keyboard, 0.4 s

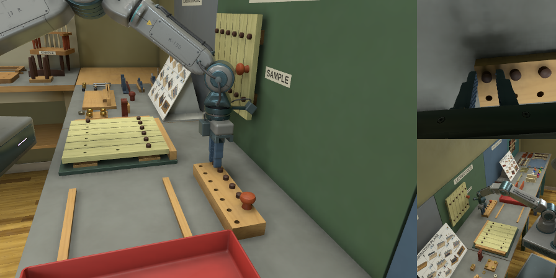R 35 357 719, 0 100 0, 31 0 -95, 25. Base. Camera 1212, 2 38 92, 100 -5 0

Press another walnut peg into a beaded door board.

> r3 x25
